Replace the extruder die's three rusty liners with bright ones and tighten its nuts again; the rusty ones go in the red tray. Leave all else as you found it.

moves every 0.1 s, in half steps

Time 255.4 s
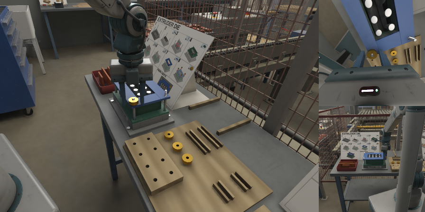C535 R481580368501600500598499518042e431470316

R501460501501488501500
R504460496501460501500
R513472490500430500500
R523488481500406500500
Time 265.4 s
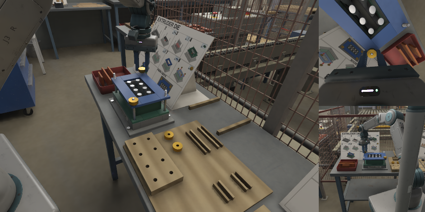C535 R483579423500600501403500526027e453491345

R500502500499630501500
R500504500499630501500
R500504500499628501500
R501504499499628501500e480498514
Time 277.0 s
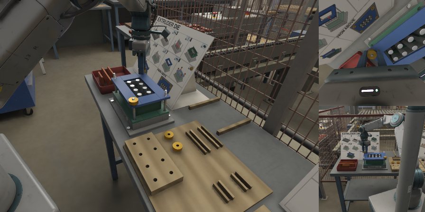C535 R483580423500600501479501402027e466498339

R500500500497626500500
R500500500497626500500
R500500500497628500500
R500500500499628501500
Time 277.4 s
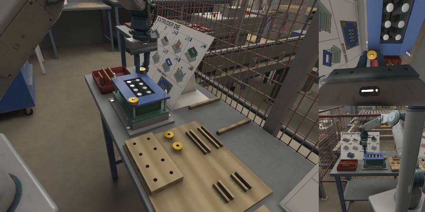C535 R483580423500600501411501454027e460494342

R500500500499628501500
R500500500499626501500
R500500500499626501500e476494515
R500500500499628501500
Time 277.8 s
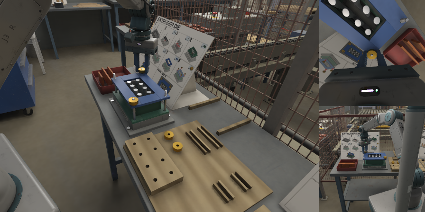C535 R483580423500600501408500538027e453491345

R500500500499628501500
R500500500499628501500
R500500500499628501500
R500500500499628501500
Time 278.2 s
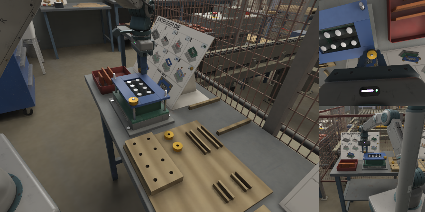C535 R483580423500600501471499596027e447490348

R500500500499626501500
R500500500499626501500e480500514
R500500500499626501500
R500500500499628501500
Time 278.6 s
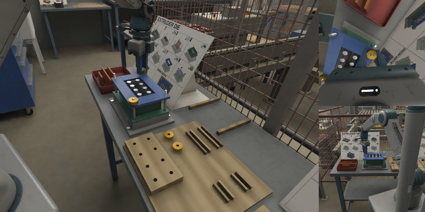C535 R483580423500600501555499584027e443490351

R500500500499628501500
R500502500499628501500
R500502500497618500500
R500500500499578501500
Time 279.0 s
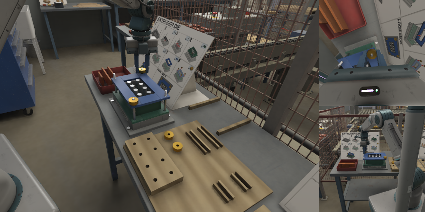C535 R483580423501600501599499515027e437490354

R500500500499534501500
hold
hold
R500500500499450501514
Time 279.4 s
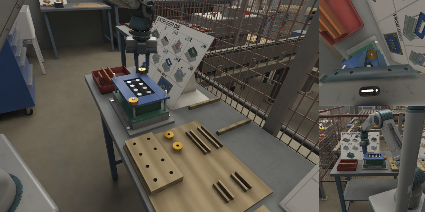C535 R483580423501600501600499510029e436490355

R500500500499402501512
R501500499500374500500
R501500499501372501500
R500500500501372501500e534500481
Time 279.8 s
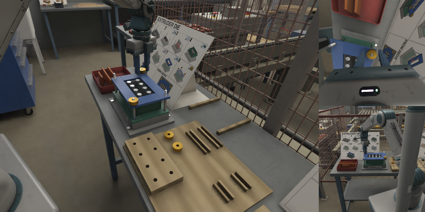C535 R483580423500600500558500581039e440490353

R500500500500374500500
R500500500500374500500
R499500499500372500500
R500500500501372501500
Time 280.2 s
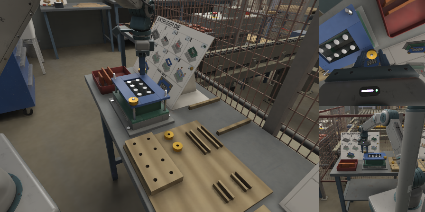C535 R483580423500600500475500597039e446490349

R500500500501372501500
R500500500500374500500
R500500500501374499500e533508483
R500500500503372500500
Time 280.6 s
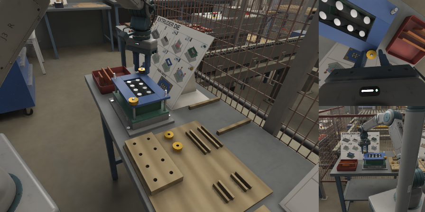C535 R483580423500600501410500543039e452491346

R501500499501372501500
R500500500500372500500
R499500501500374500500
R500500500500374500500
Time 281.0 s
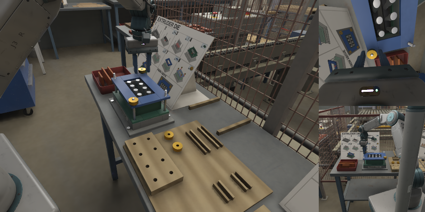C535 R483581423500600500409500458039e458494343

R501500499500374500500
R500498500501372499500e533518483
R499500499503372500500
R500500500501372501500
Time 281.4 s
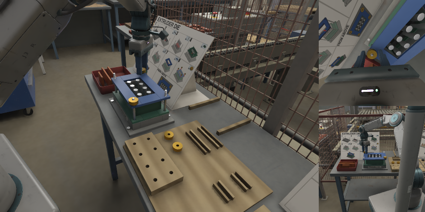C535 R483581423500600501475501403039e464497340

R500500500500374500500
R500500500500374500500
R499500499500372500500
R501500499500372500500
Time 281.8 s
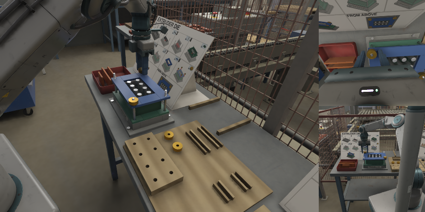C535 R483580423500600500559500419039e470502338

R500500500501380499500e531528490
R500500500500422500500
R500500500501468501500
hold
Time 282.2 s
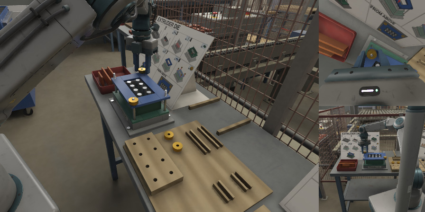C535 R483581423500600501589500454039e475506337

hold
hold
R500500500500548500479
R500500500499598499500
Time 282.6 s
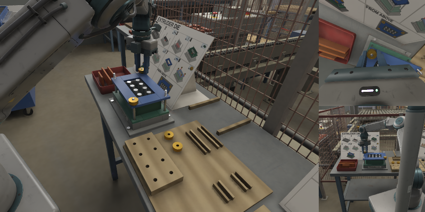C535 R483581423500600501578500437027e474505337

R500500500499626499500
R500500500499628501500
R500500500499628501500
R500500500500628500500e474480511
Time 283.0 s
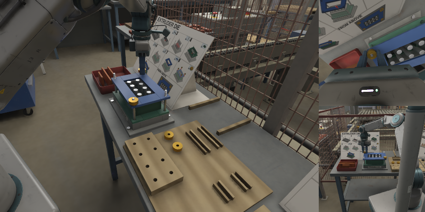C535 R483581423500600501500501400027e467499339

R500500500499626499500
R500500500499626499500
R500500500497628500500
R500500500499628501500
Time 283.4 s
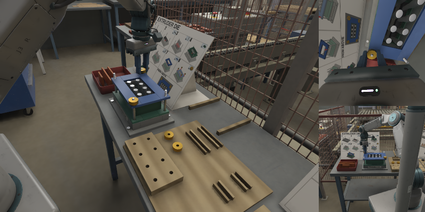C535 R483581423500600501423501436027e462495341

R500500500499628501500
R500500500499626501500
R500500500499626501500
R500500500499628501500e476492515
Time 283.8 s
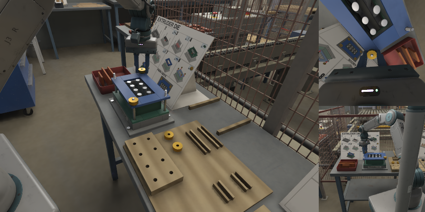C535 R483581423500600501402500517027e455492344

R500500500499628501500
R500500500499628501500
R500500500499626501500
R500500500499628501500
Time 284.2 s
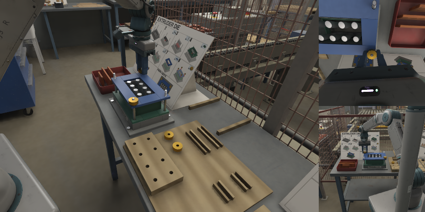C535 R483581423500600501451499587027e449491347

R500500500499628501500
R500500500499628501500
R500500500497626500500
R500502500497626500500e478500515
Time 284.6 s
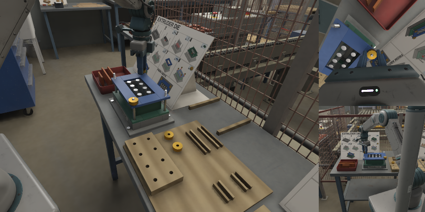C535 R483581423500600501535499594027e443490351

R500502500497628500500
R500502500499628501500
R500502500499628501500
R500502500499618501500
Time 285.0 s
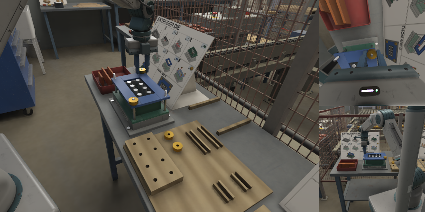C535 R483581423501600501595499532027e438489354

R500500500499578501500
R500500500499534501500
hold
hold
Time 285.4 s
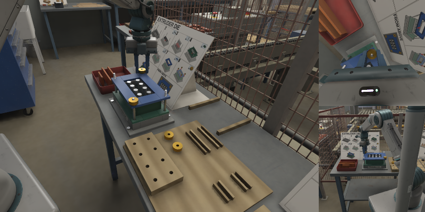C535 R483581423501600501600499508027e436490355

R500500500499450501514
R500500500500402500512
R501500499500374500500
R501500499500372500500
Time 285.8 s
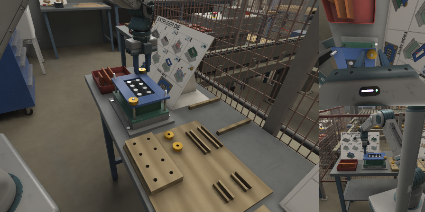C535 R483581423501600501575499566039e439490353

R500500500500372500500
R500500500501372501500e534504481
R499500499501372501500
R501500499500374500500
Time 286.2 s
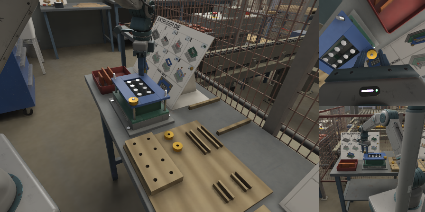C535 R483581423500600501496499600039e445490350

R500500500500374500500
R499500501500374500500
R500500500500372500500
R500500500500372500500
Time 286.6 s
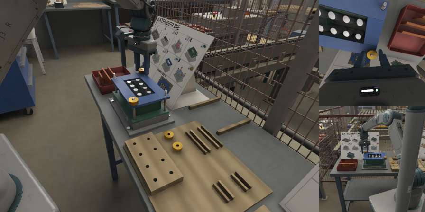C535 R483581423500600500421500561039e450491347

R500498500501372501500e534510481
R500500500501374501500
R501500499500374500500
R500500500501372499500
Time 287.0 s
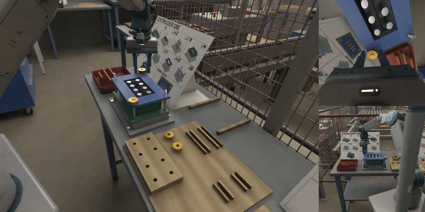C535 R483581423500600500402500478039e457493344

R500500500501372499500
R500500497501372501500e536516483
R500500500500374500500
R500500500500374500500
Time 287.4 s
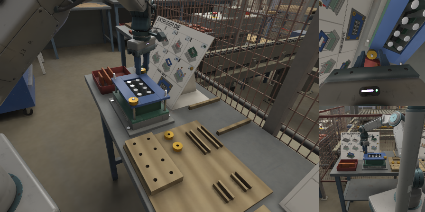C535 R483581423500600500454500411039e463496341

R499500501500374500500
R500500500500372500500
R500500500501372501500e536526485
R501500499501372501500
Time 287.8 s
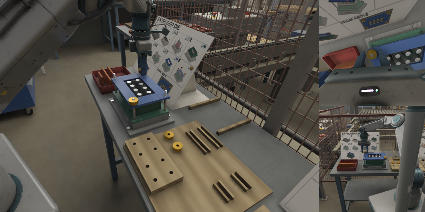C535 R483581423500600500540500408039e469500339

R500500500501374501500
R500500500501382499500
R500500500501422499500
R500498500500466500500
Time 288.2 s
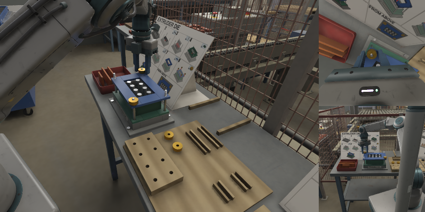C535 R483581423500600501588500453039e474505337

hold
hold
hold
R500500500500550500479
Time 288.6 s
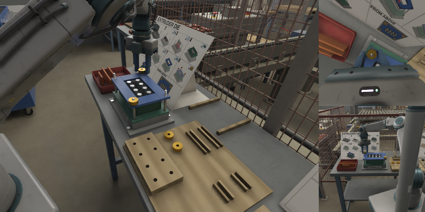C535 R483581423500600500588500452039e474505337

R500502500500600500500e480482505
R497500500500626500500
R500500500500628500500
R500500500500628500500
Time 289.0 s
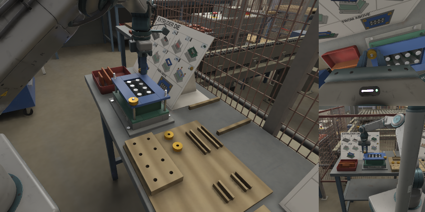C535 R483581423500600501522501402027e469501338

R500500500499628499500
R500500500497628500500e471482513
R500500500499628501500
R500500500499630501500
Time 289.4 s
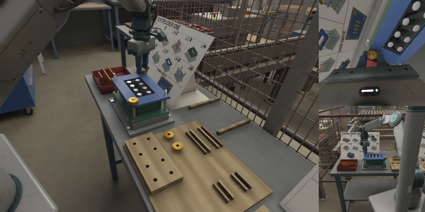C535 R483581423500600501439501421027e463496340

R500500500497630500500
R500502500497628500500
R500502500497628500500
R500502500499628501500
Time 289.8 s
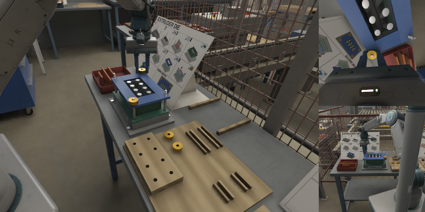C535 R483581423500600501400500498027e456493344

R500502500499624501500e477492514
R501502501499602501500
R501502501499576501500
R501502501499562501500
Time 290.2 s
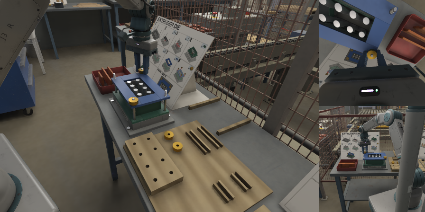C535 R483581423500600500419500559027e452491346

R501502501500558500500
R501502501500558500500
R501502501500558500500
R501502501500558500500
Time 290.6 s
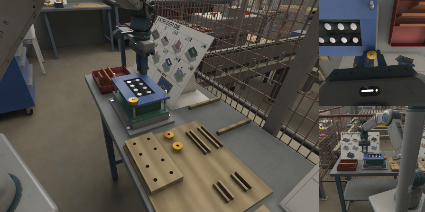C535 R483581423500600500449500586027e449491348

R501502501500558500500
R501502501500558500500
R501502501500558500500
R501502501500558500500
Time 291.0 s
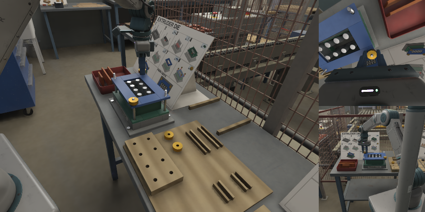C535 R483581423500600501486499599027e446490349

R501502501500556500500
R501502501500544500500
R501502501500530500500
R503502500500522500500
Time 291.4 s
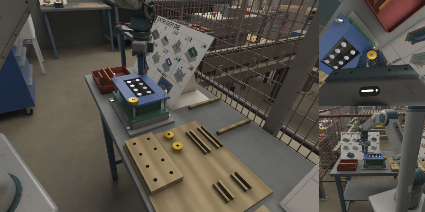C535 R483581423500600501513499599027e444490350

R503502500500520500500
R503502500500520500500
R500502500500520500500
R500502500500520500500
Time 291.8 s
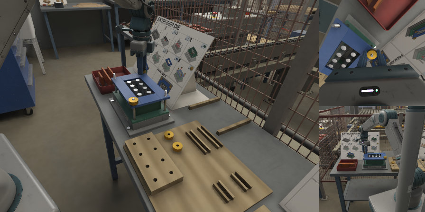C535 R483581423500600501526499597027e443490351

R500502500500520500500
R500502500500522500500
R501502499500522500500
R501502499500522500500e503502500
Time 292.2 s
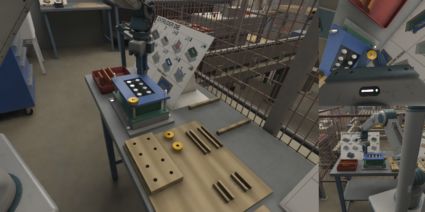C535 R483581423500600501539499592027e442490351

R501502499500520500500
R501502499500520500500
R500500500500498500500
hold
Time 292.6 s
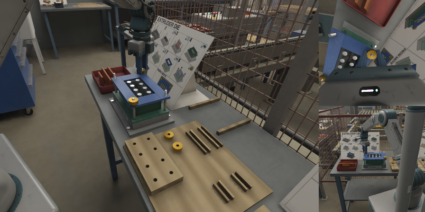C535 R483581423500600501544499590027e443490351

hold
hold
hold
R500500500500498500515
hold
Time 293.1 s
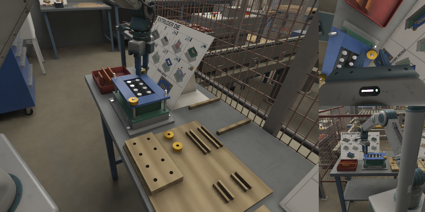C535 R483581423500600501543499590042e443490351

hold
hold
R500498500500498500500
R501482499500486500500
R503462494500468500500
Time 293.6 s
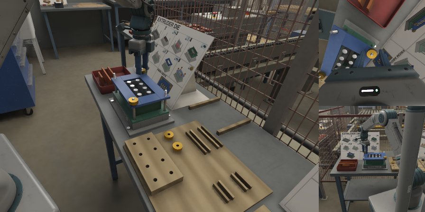C535 R483579423500600501537499593042e443490351

R511446476500440500500
R518444455500416500504
R530458424500396500500
R541480401501388501500
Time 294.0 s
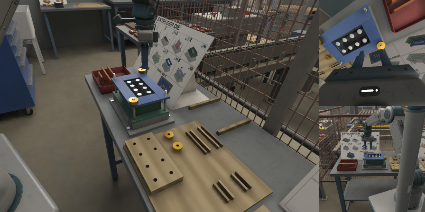C535 R487569412500600501478499598046e444484342

R551500383499386501500
R556510376499388501500
R556514373500388500500
R554516371500390500503
